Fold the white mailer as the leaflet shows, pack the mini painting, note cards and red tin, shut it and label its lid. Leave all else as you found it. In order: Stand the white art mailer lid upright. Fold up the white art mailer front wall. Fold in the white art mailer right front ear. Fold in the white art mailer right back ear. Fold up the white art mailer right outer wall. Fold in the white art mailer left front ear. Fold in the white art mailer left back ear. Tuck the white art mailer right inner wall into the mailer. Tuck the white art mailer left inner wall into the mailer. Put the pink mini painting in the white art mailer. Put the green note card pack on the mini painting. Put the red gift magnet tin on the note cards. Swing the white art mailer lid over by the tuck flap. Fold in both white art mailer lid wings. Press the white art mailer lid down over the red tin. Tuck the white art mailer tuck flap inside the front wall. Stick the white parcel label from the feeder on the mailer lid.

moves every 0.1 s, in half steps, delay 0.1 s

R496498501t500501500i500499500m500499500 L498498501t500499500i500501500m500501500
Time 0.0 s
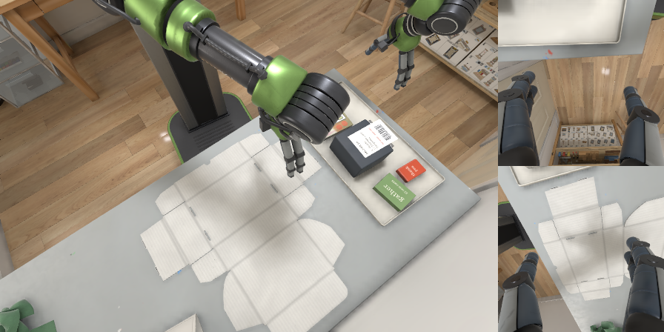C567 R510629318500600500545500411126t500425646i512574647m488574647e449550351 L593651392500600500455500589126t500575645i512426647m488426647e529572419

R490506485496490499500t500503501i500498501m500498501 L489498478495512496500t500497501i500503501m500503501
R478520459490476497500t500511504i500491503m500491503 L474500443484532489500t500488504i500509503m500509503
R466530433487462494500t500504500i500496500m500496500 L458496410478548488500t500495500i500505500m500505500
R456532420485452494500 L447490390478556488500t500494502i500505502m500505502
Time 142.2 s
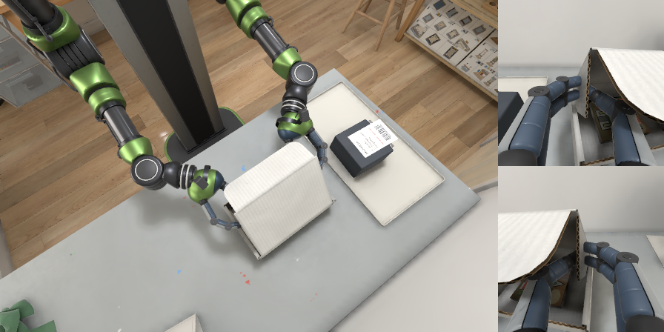C567 R486647278570520432430499428000t500496642i512510643m488510644e389606371 L532646310539520410408500461000t500508643i512494644m488493644e480606433

R498522506
Lt500477486i500522489m500512494
hold
hold
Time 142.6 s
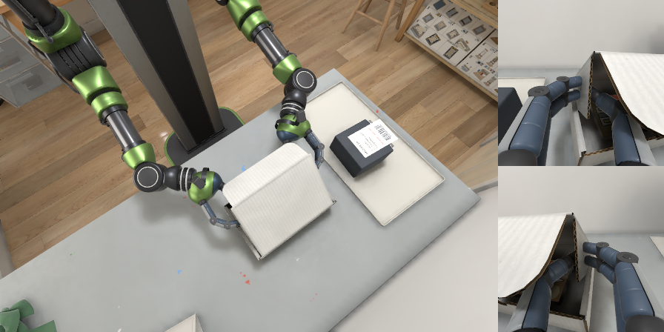C567 R485650279572514432432500427000t500495642i512509643m488510644e390606370 L531649311537514408407499463000t500508643i512495644m488493644e480606432

L501506498
R502500499500500500500
hold
hold
hold
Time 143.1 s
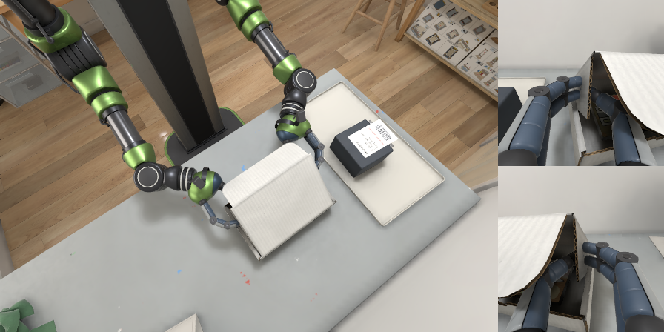C567 R485650279572513432431500427000t500495642i512509643m488510644e390606370 L531649311537513408407499463000t500508643i512495644m488493644e480606432

R500500500500500500500
hold
hold
hold
Rt500519489i500480491
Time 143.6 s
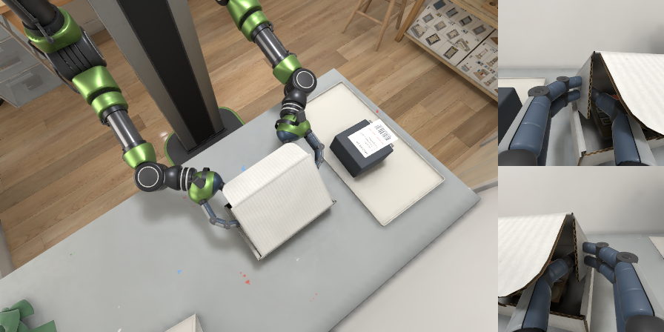C567 R485650279572513432431500428000t500495643i512509643m488510644e390606370 L531649311537514408407499463000t500508643i512495644m488493644e480606432

Rt500510495i500490496m500494497
Rt500499500i500499500m500501500
Rt500498500i500501500m500502500
R502500499t500498500i500503500m500503500
Rt500497500i500503500m500503500
Rm500503500
Ri500502500m500501500
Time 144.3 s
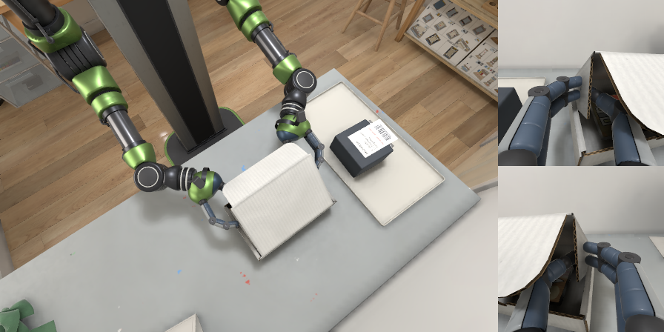C567 R485650279572513432431500427003t500492643i512512643m488513644e390606370 L531649311537514408407499463000t500508643i512495644m488493644e480606432

Rt500497500m500499500
R485500517501498502500t500493501i500503501m500502501
R463498544501496502500t500492502i500504503m500503502
R439496556500492506500t500493502m500504502 Lt500476485i500521490
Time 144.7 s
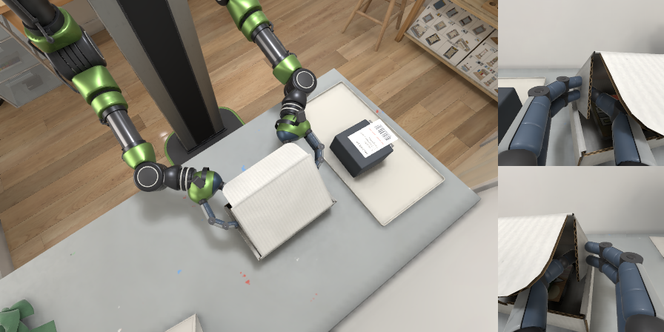C567 R484650280572514432432500427011t500486644i512514644m488514645e390606370 L531649311537514408407499463000t500508643i512495644m488493644e480606432

R420490549501484513500
R411484523502474523500
R402482494503462534500t500498500i500501500m500502500
R423482469490452539500i500502500
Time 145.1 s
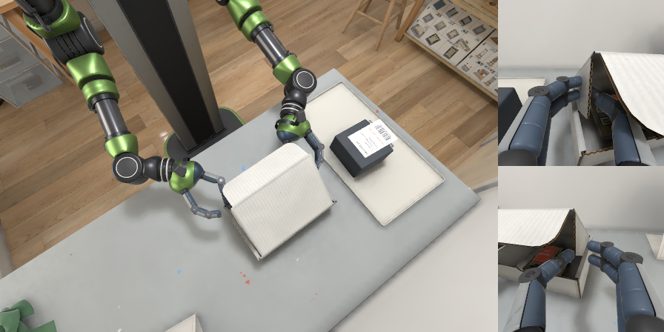C567 R472648287577519439439496421019t500481645i512517646m488517646e388604380 L531649311537514408407499463000t500508643i512494644m488493644e481606432

R464482449467446537500
R506480439447442529500t500498500i500503500m500502500
R535476433434440523500i500502500
R547474432428438520500t500497500i500503500m500503500
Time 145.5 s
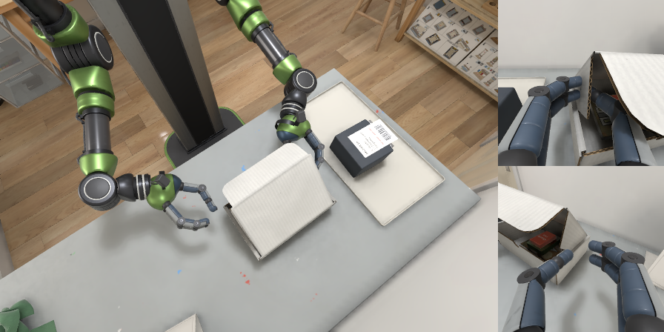C567 R467645280587525458465472411023t500479645i512520646m488519646e395606372 L531649311537514408407499463000t500508643i512494644m488493644e480606432

R554470432427436517500t500498500i500501500m500502500
R555470434427436517500t500497500i500503500m500503500
R559472437427436517500t500499500i500501500
R563474443429434516500t500497500i500503500m500503500
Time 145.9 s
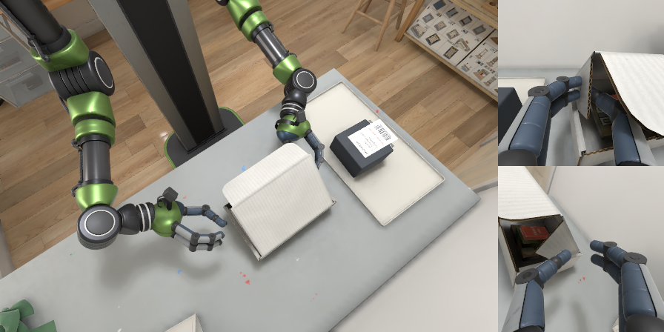C567 R476641270596521481499436423028t500476645i512522647m488522646e399607352 L531649311537514408407499463000t500508643i512494644m488493644e480606432

R567476450429434516500t500499500i500501500m500501500
R571480459429432516500t500496500i500504500m500503500
R577486469429432516500t500499500i500502500m500501500
R583496483432430515500t500496500i500504500m500504500
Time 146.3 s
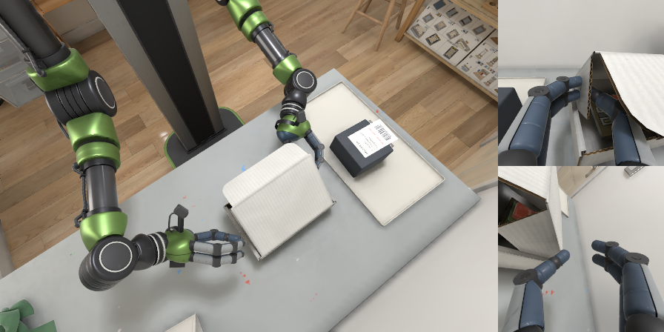C567 R486637263596526506526413457033t500474645i512525647m488524646e406604335 L531649311537514408407499463000t500508643i512494644m488493644e480606432

R590504496432430515500t500499500i500501500m500502500
R593512509434428515500t500496500i500504500m500504500
R596520520434428515500t500499500i500501500m500501500
R598528529436426514500t500496500i500504500m500504500
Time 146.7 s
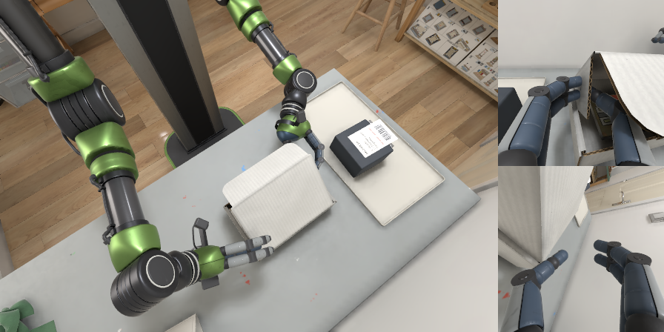C567 R500639263587539530540409504039t500471645i512528647m488528646e416598323 L531649311537514408407499463000t500508643i512494644m488493644e480606432

R600536537436426514500t500499500i500501500m500501500
R600544544438426514500t500496500i500505500m500505500
R598550550438426514500
R578550550447436512500t500497500i500503500m500503500
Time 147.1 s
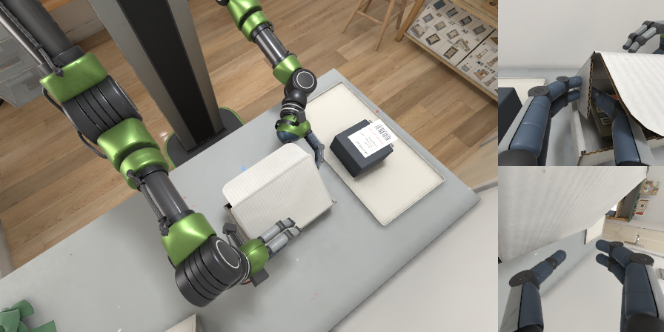C567 R515645269568558545535420549045t500468645i512531647m488531646e427593319 L531649311537514408407499463000t500508643i512494644m488493644e480606432

R546548546461456508500 Li500520491m500511495
R517538536476476504500 Lt500488494i500510497m500505498
Lt500501500i500501500m500499500
R499510510 Lt500502500i500499500m500498500
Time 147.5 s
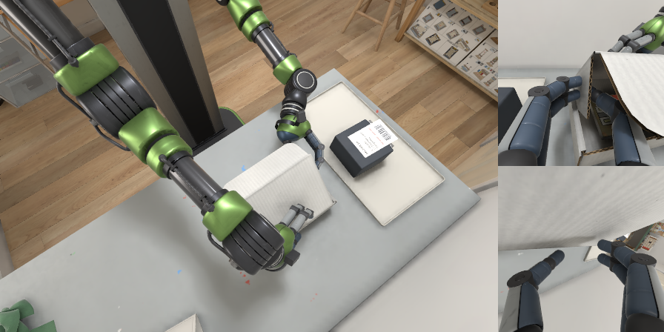C567 R522653276554570547524434571049t500466645i512533647m488532646e435591322 L531649311537514408407499463000t500509644i512494644m488493644e480606432

Lt500502500i500497500m500497500
R499502502 Lt500503500i500497500m500496500
Lt500506501i500493501m500494501
Lt500506501i500491502m500494502
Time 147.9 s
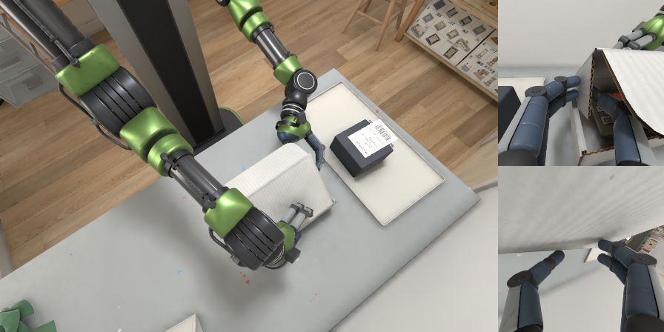C567 R522653276554571546523435572049t500466645i512533647m488532646e434592323 L532650310537515408407499463005t500512644i512491644m488490644e481607432

Lt500505501m500494502
Lt500503501
hold
L488498522t500502500i500498500m500497500
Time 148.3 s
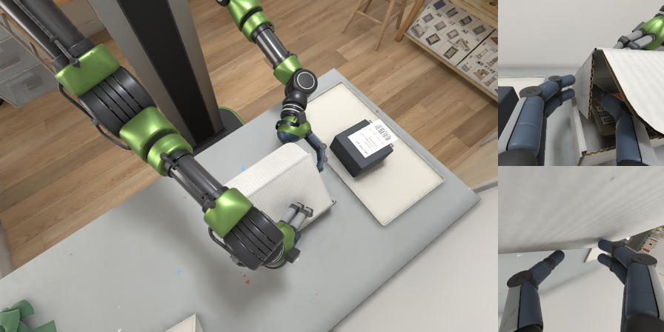C567 R522653276554571546523435572049t500466645i512533647m488532646e434592323 L532650311536515408407500463017t500518645i512483646m488484646e480606432

L472496550t500502500
L470492579502504499500m500498500
Ri500499500 L483486595511512497500t500500501m500500501
L509482596521524493500t500497500i500502500m500502500
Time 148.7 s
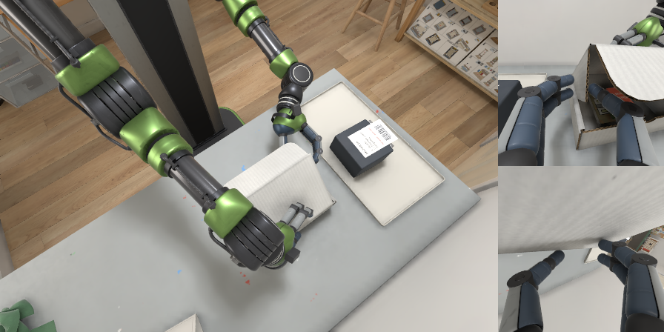C567 R522653276554571546523435572049t500466645i512534647m488532646e434592323 L528649318536515408407500464021t500520645i512481646m488481646e477606436

Ri500499500 L539480592534536491500t500494498i500504499m500504499
L538464575542538482500t500488495i500509497m500509497
L510438546547536473500t500485494i500512496m500512496
Ri500498500 L472416517547530463500t500501501i500499501m500499501
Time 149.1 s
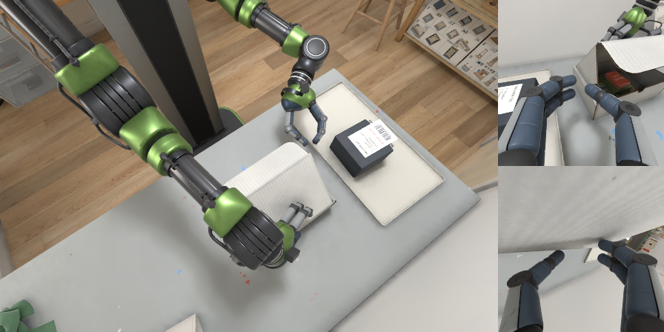C567 R522653276554571546524435572049t500466645i512534647m488532646e434592323 L532645331521528406402510482008t500512643i512487645m488487645e470605436

L442404493545528456500t500498500i500502500m500502500
L420412474542526451500t500506504i500497503m500497503
L408430456538522450500t500498500i500502500m500503500
L401454444533518449500t500490496i500508497m500509497
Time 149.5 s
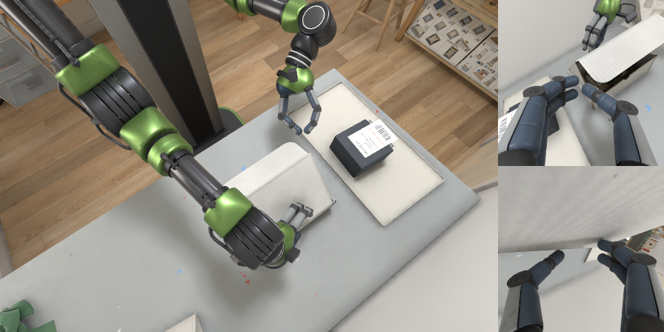C567 R522653276554571546524435572049t500466645i512532647m488532646e434592323 L523633330515547413406534502005t500510644i512488645m488488646e470604439

L396472434527516447500t500500501i500501500m500501500
L393488429523514446500t500495498i500505498m500505498
L391498427520512448500t500504504i500498503m500499503
L411500439515510459500t500500503i500500502m500501502
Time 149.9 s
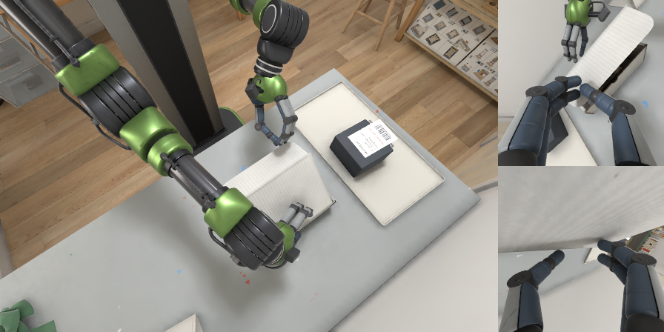C567 R522653276554571546524435572049t500466645i512533647m488532646e434592323 L508629320523556420420557517000t500506643i512493644m488493645e479605442

L442500461509506474500t500501503i500500502m500501502
Lt500498501i500503501m500503500
Lt500498499i500501500m500502499
Lt500486493i500510496m500511495
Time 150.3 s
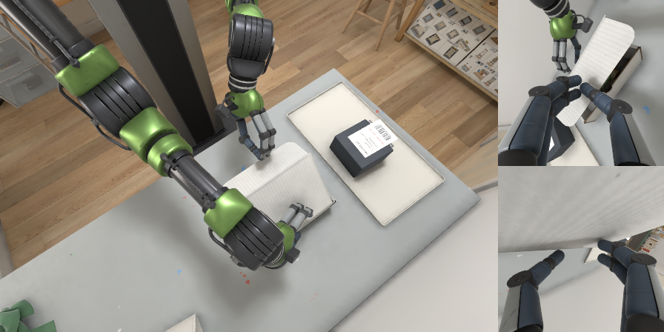C567 R522653276554571546524435572049t500466645i512533647m488532646e434592323 L499629313529556422430568523000t500506646i512493647m488494647e486606436

Lt500476485i500518490m500519490
L498500501t500472481i500522487m500523487
Ri500500499 Lt500480488i500516492m500517491
L498502499t500489494i500510496m500510495
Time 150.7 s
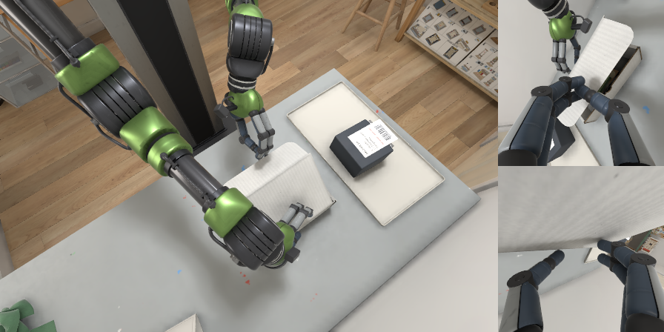C567 R522653276554571546524435572049t500466645i512532647m488532646e434592323 L499629313529556422430568523000t500498641i512498644m488499644e486606436

R497500503 L504512495t500497498i500504499m500504498
R496500505 L506524491t500502501i500499501m500499501
R496500505498500499500 L509538490t500505502i500497501m500497501
R496500505495500496500i500500501 L506546491
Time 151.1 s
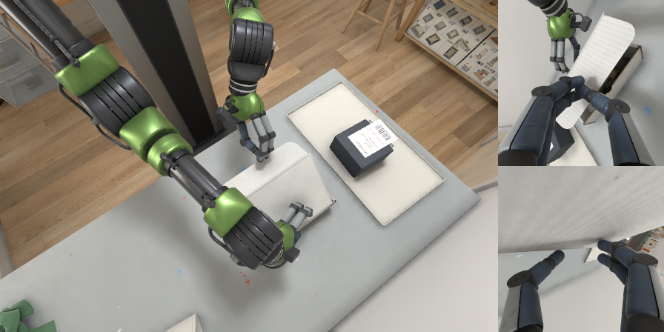C567 R522653276554571546524435572049t500466645i512532646m488532646e434592323 L500632312529556422430568523000t500500642i512496646m488498645e486606436

R496500505493498496500 L504550493t500504501
R496500505493498494500i500500501 L504550495m500498501
R498500506493498494500 L504548493i500498501
R498502506491500494500 L507544489t500504501
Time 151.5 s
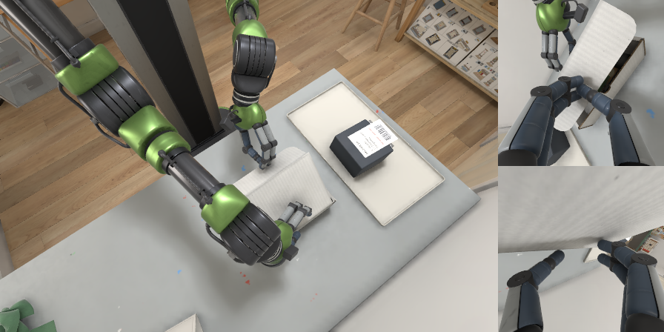C567 R522653277555571544522437574049t500466645i512532646m488532646e433593324 L501639311529556422430568523000t500502642i512495646m488497645e486606435

R498500506489500493500i500501501 L509540488m500497501
R496500505489500493500 L509538488i500498500
R496502505488500492500 L507534489
R496504505484500489500 L506532491t500503501
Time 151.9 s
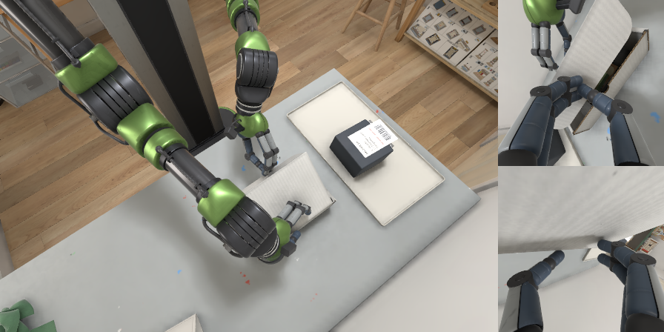C567 R521654277558571541520440577049t500466645i512532647m488532646e431595327 L502645309529556422430568523000t500503642i512494646m488498645e486606434

R496504507482500489500i500501500 L504528493
R496504507481500487500 L503528497t500503501
R494506509479500486500 L500528500t500503501m500496501
R494508509476500483500 L496528505
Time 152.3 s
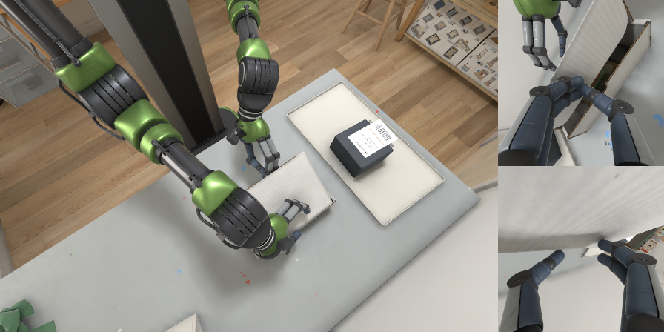C567 R521654278562570535516445582049t500466645i512533647m488532646e427598331 L502650308529556422430568523000t500504643i512496645m488496646e486607433

R494510509474500482500 L494522509m500498501
R493512511475500485500 L491518512
R495512511477500485500 L489512516m500500501
R495514511476500487500i500498500 L486506527i500498501
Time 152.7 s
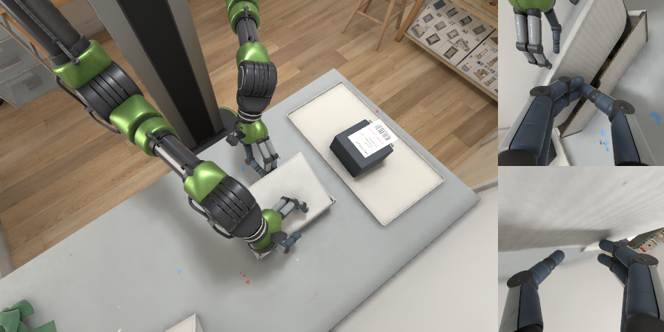C567 R521654278569568526512455588050t500466645i512535646m488532646e422601337 L501654310529556422430568523000t500506643i512496645m488495646e486606434

R495516511477498485500 L487484556t500499500m500500501
R495512511475498485500i500497501 L494466577499506498500m500499500
R492492514475500485500 L518462555496532493500t500501501i500498501m500499500
R485480523478500488500t500501500i500496500m500499500 L546468513491560489500t500507501i500495501m500494500
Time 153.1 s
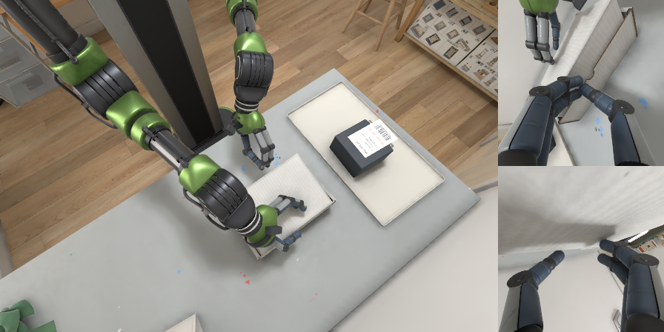C567 R520655279574565519508464593050t500466645i512535646m488532646e417604341 L500652318528556422431568524000t500506643i512494645m488495647e485605441

R474478536484500491500t500505500m500496500 L566474477483580485500t500509501i500494501m500492500
R465480546489500493500t500510498i500495499m500492499 L576476463477590485500t500509501i500493501m500492500
R458488555493500494500t500517496i500490498m500487498 L576478463469592483500m500494500
R455492558495500495500t500501500i500499500m500499500 L577478467465594484500t500504501i500495500m500495500
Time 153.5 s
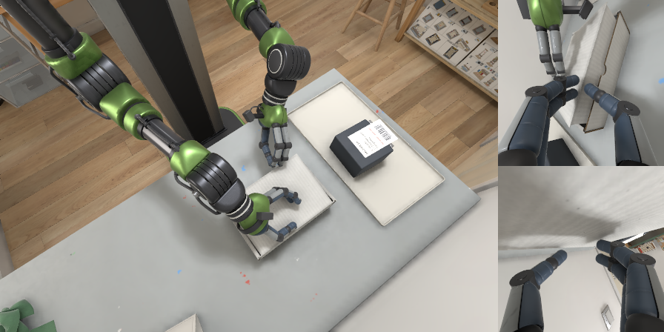C567 R516652284577563513507471596039t500472645i512530646m488528646e410606348 L509648315497548412449575543009t500514644i512488647m488488646e481606437

R463506552492500492500t500494502m500504501 L576480471461592483500
R471522540486500490500 L577482469459590483500t500502500i500496500m500496500
R481534526482500489500i500506502 L577484467459590483500
R489530516482500489500t500498500 L575486469459590485500t500502500i500497500m500497500
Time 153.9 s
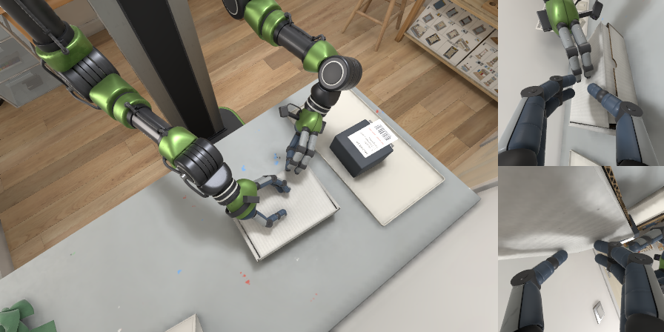C567 R511653291580560510506476597041t500470646i512527646m488529647e401607355 L520645310458532415478587544018t500518645i512484647m488483646e490607419

R493524511488500492500i500504501 L572480470459588485500
Rt500501500i500499500m500499500 L570468471461586485500t500502500i500497500m500498500
R495506505t500507499i500494499m500495499 L561440475465578484500m500498500
R495498503t500514496i500488497m500489497 L554412477469568485500t500502500i500497500m500498500
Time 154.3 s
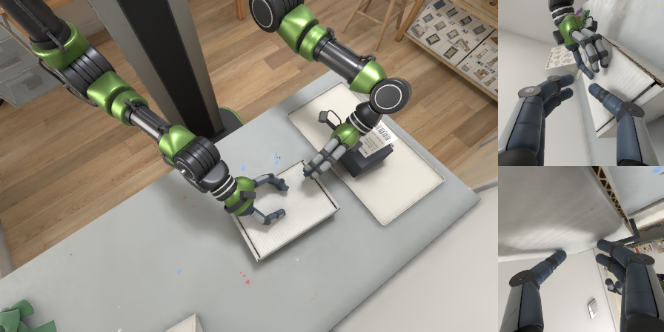C567 R511655292582556506505483598044t500469645i512531647m488529647e398607358 L530641306424520438503596527022t500520645i512481647m488481646e510601399

R497492503502500501500t500524492i500481495m500483495 L545384481473558486500m500498500
R498486501t500530487i500475491m500476492 L538378483476550489500
R498482501t500524489i500478492m500480493 L525406490484534491500
R498480501t500513495i500487496m500487496 L512444495491520495500
